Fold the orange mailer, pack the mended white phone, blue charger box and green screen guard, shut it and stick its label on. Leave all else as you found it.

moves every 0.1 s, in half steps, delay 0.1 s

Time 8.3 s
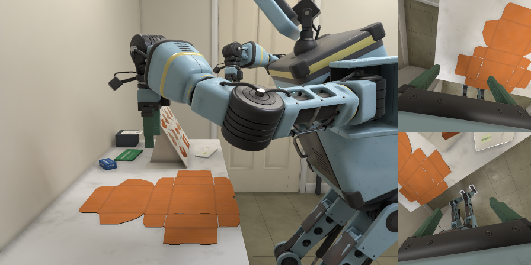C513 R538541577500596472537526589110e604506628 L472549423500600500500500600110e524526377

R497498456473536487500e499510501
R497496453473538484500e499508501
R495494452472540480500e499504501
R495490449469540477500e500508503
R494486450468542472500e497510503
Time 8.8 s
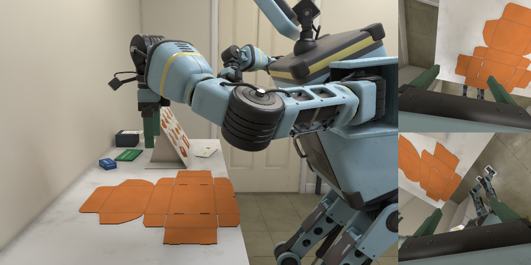C513 R537540565499586450569537562110e603509628 L472549423500600500500500600110e524526377

R494484450468544470500e499508501
R493480452467544465500e499508501
R491476450465544461500e497510503
R488474453466546455500e497510503
R487472454464546451500e496508501
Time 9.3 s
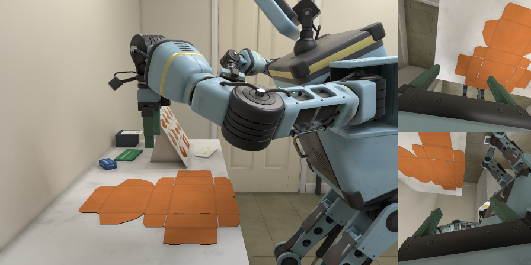C513 R534535552498567425596522517110e601511629 L472548423500600500500500600110e524526377

R485470459464544448500e496508501
R481466463463544444500e496508501
R479466467462542440500e496510501
R477464470460542436500e494510500
R472464474460540433500e496510501
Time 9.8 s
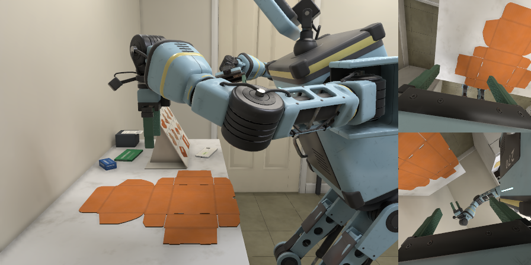C513 R529526541491540409593469478110e600514629 L472549423500600500500500600110e524526377

R469466480459538428500e492510500
R468468484458536424500e496510501
R463472488458532421500e494508503
R462476492456530420500e493508501
R458480496455530418500e492510500
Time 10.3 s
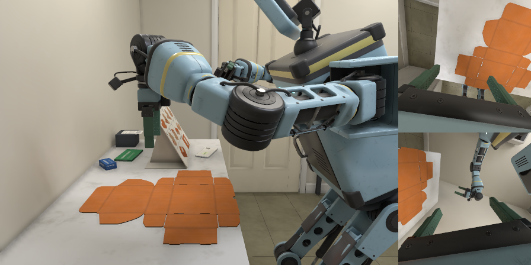C513 R520518537477512403539410480110e598516629 L472549423500600500500500600110e524526377

R458484502455528418500e494510500
R456490506455526416500e496508501
R455496508452522416500e494508503
R453502509452522416500e490508501
R452510513451522414500e490508501
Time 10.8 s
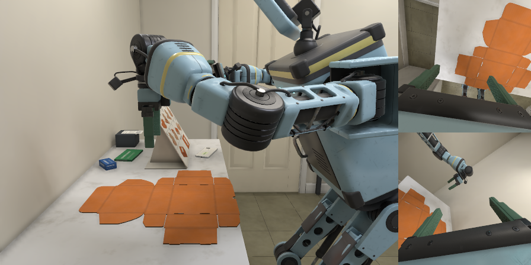C513 R508515538457495410464409522110e596519630 L472549423500600500500500600110e524526377

R453516515448522414500e490508501
R453526515448522414500e487508501
R453536512448522414500
R452548510447524413500
R452562507447528410500
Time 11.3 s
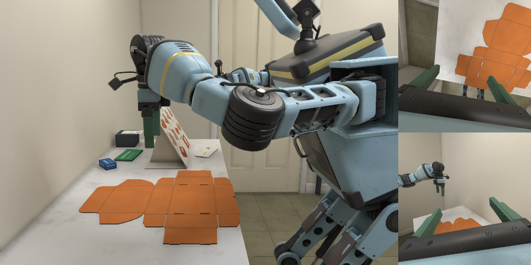C513 R497521542438496422426472561110e593521630 L472549423500600500500500600110e524526377

R455576502452530410500
R463584494462530414500
R473590487475528425500
R486590480486524433500e444506493
R498588474496520440500
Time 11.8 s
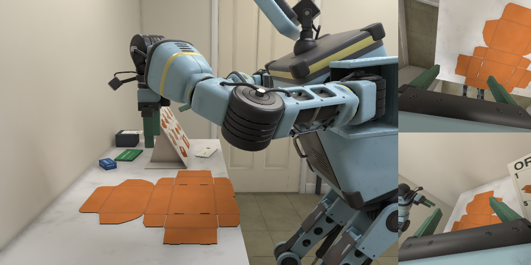C513 R486544541425527439460555573110e582524629 L472549423500600500500500600110e524526377

R508582473505514448500
R519584474510510449500
R526576475515508452500
R532570478519506457500
R537562481522502462500
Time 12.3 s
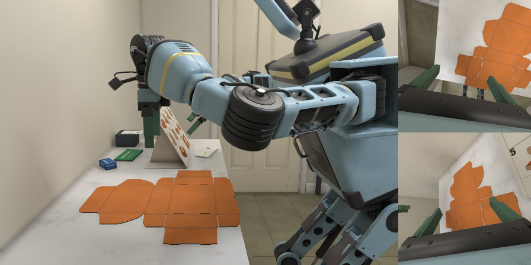C513 R489564535438560449496562578110e567526625 L472549423500600500500500600110e524526377

R543556484522500465500
R544550488523498467500
R545544492523496469500e455494476
R545538495525496471500
R545530498523496472500
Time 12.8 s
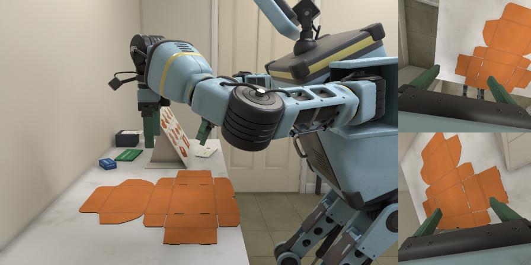C513 R502580531465587466513541590110e554526619 L472549423500600500500500600110e524526377

R544526502523496475500
R542522504522494479500
R539516506520494481500
R535512508519494482500
R531510506517496483500
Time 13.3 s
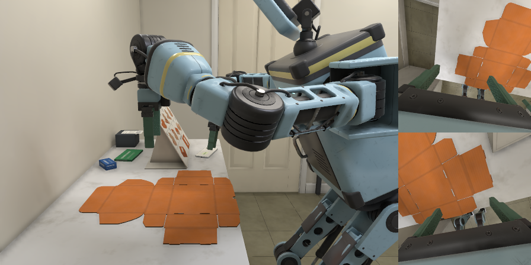C513 R513586532486598483516519597110e545525613 L472549423500600500500500600110e524526377

R528508506517496486500
R524504508514494489500
R521502508513494490500
R517502506510496493500
R511502503509498495500
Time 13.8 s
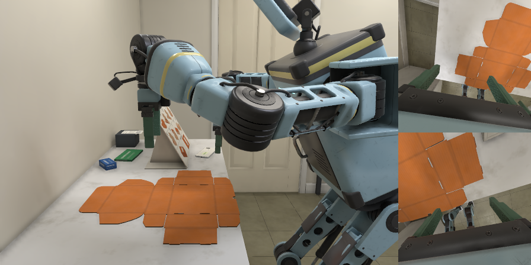C513 R520587534497600497512504599110e539524609 L472549423500600500500500600110e524526377

R508502503506498494500
R504500502
hold
hold
hold
R500500500500500500460 L538526508500500500460e522494468
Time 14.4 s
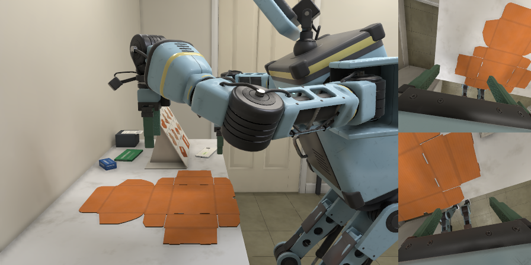C513 R521587534500600500511500599110e538524608 L472549423500600500500500600110e524526377

R500500500500500500460 L578554514500500500460e541484441
R501500499500500500460 L599566516500500500460e549476433
R501500499500500500460 L600566518500500500460e542490449
R500500500500500500460 L596566519501500499460e535514461
R499500501500500500460 L594568520501500499460e530528468
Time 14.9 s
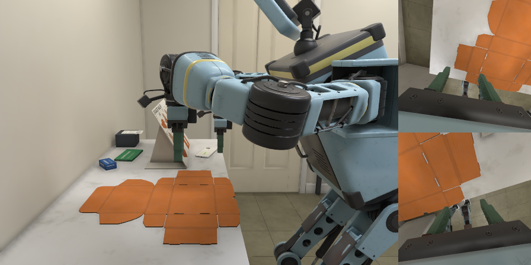C513 R521587534500600500511500599070e538524608 L490561426499600499500501600058e532523365

R500502500500500500460 L594574518501496499460e527534474
R500498500500500500460 L592572517501490499471
R500500500500500500460 L587578516501488499500
R499500501500500500464 L578574514501488499500
L549548508
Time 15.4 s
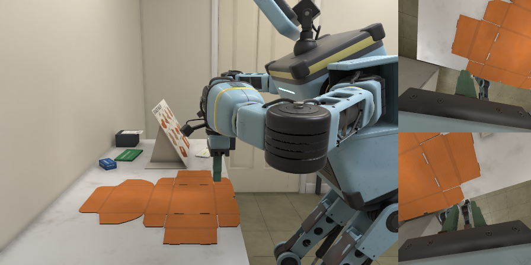C513 R521587534500600500511500599021e538524608 L514581431499600500494500600000e539532359

L517516503
R500500500
hold
L500500500
hold
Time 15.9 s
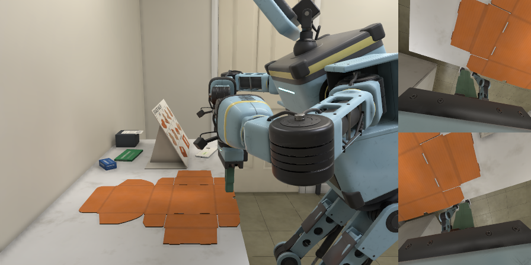C513 R521587534500600500511500599000e538524608 L520587432500600500491500600000e541535358

hold
R501544504 L501544499
R501586510 L503586497
R503606514 L504606496e513542502
R501600513501502501500 L504600496
R503586506 L503584497
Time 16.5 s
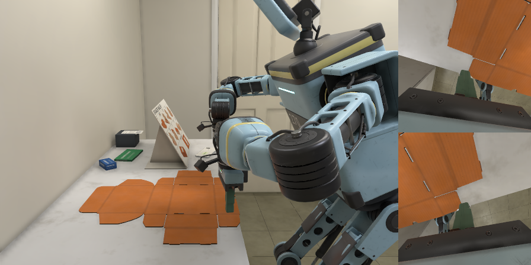C513 R521602536501600500511500599000e539532608 L521602431501600500491500600000e543542358

R501568501 L501568499
R501546501 L500546500
R501532501 L501532501
R500500500500500500510 L500500500
R500506500500500500505
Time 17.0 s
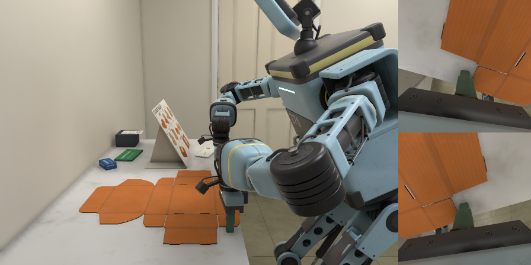C513 R522616537500600501512499599000e539539607 L521617431500600500491500600000e544548359

hold
hold
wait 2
R500504500 L500502500
R500508500 L500506500
L500506500
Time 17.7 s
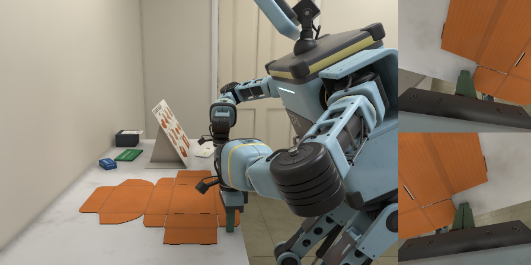C513 R521617537500600501512500599000e539539607 L521617431500600500491500600000e544548359

hold
hold
R502504484 L500502514
R502502470499498499500 L499500525
R502502473 L498500524
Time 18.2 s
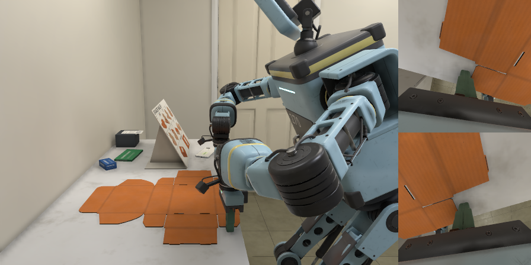C513 R522617535500600501512499599000e539540606 L521617433500600500491500600000e544549360

hold
hold
hold
R502492493499502473500 L500490508502500473500
R500482492498500446500 L498480510504502446500
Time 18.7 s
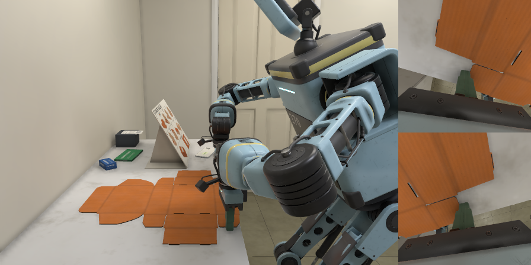C513 R522617534503600501511498599000e537540604 L521617433502600499491502600000e542550362

R497474486491496436500 L497472514510506435500
R499472482480490439500 L500472520520512440500
R499470473454474464500 L501470527546526464500
R496472470429466496500e535508536 L499472531568534493500
R499478465425484520500e561506561 L501478535573516518500e556502446
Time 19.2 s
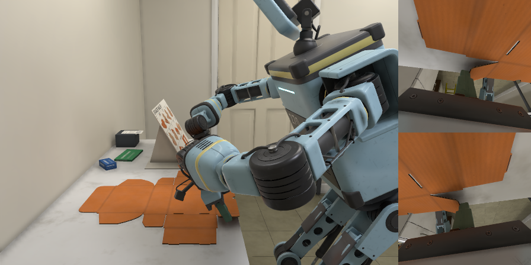C513 R522610531546588486498516599000e533541600 L521610436546588513504483598000e537550367

R499484456433510531500e576508565 L502484542567490530500
R501490455450530540500 L501490544552470539500
R499488459467542543500 L499488540534458542500
R501484460484536535500 L502486540516464534500
R499486459500524523500 L501488541500478523500
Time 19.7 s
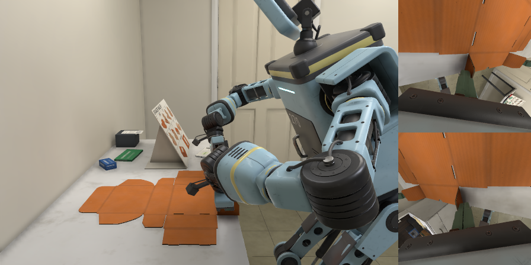C513 R522606521510582444499557582000e551542615 L521606446511582556503443582000e555550352

R497500450515512510500 L498500549486490511500
R497514442525504503500 L497512558474496505500
R500524442531500501500 L499524557470498501500
R501530446528500501500e421520418 L502530554472500499500
R501534449518500499500 L502534551482500501500
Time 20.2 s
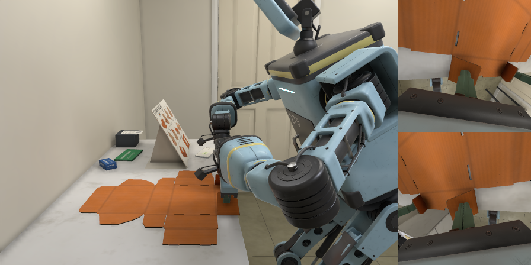C513 R521609507500592460501540592000e540546605 L521609460501591541501459591000e545555362

R501532455508500500500 L502532545490500501500
R501522472 L501522527
R500506492 L501504510e494498508
R498482504 L499482496e496484493
R498460513501500499500 L499460487500500500500
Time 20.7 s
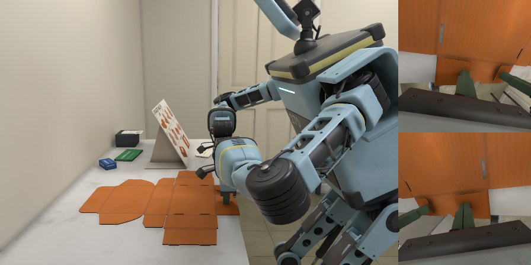C513 R521613500500594466502534594000e531550593 L521613467500594534501466594000e537560374

R499440531511500500500 L499440467489500500500
R500428550524500502500 L500428450477500502500
R500432558534502509500 L500434442467498509500
R499446557539502518540e476444487 L500446445461496518540
R502470534535502525540 L502468465464496526540
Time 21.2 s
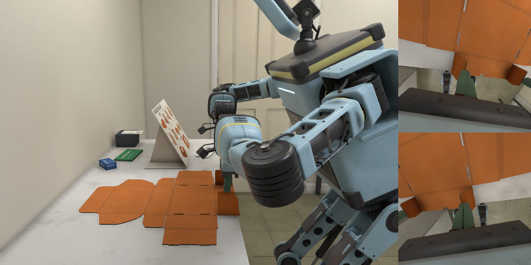C513 R521597511495599484501516599000e529540596 L521597457495598517501483599000e533550371

R505490511526502527540 L505488487473498529540
R504500502515502519540 L504500499485500520540
R501498501505500509528
hold
R500500500
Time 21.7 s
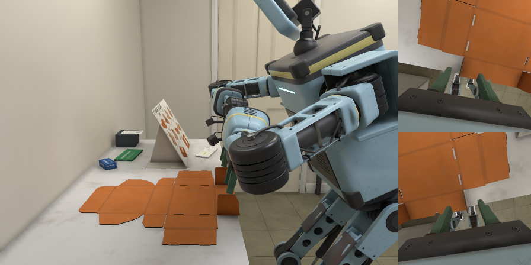C513 R522594514479598500501500600060e523535589 L522595454479598501501499600059e528547377

hold
hold
R494530500501502518500 L493530496498500518500
R490558498502504537500 L487558490499500537500e517530495
R492568497502502545500 L489568491501502544500
R492558497501500544470 L490558496501502544471
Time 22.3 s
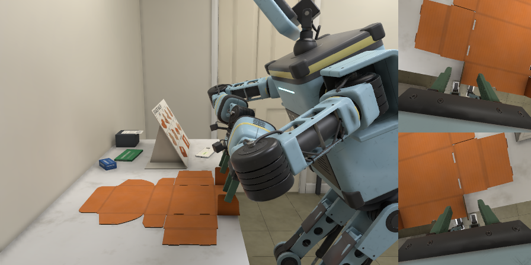C513 R521601514467594502502499600060e523540587 L520601453467594500501500600059e530551377

R494544500499500534500e503542480 L494544500501500535500
R497530500498500524460 L497530503501500524460
R499516499498500513460 L499514501501500513460
L500506500
R500500500 L500502500500500500500
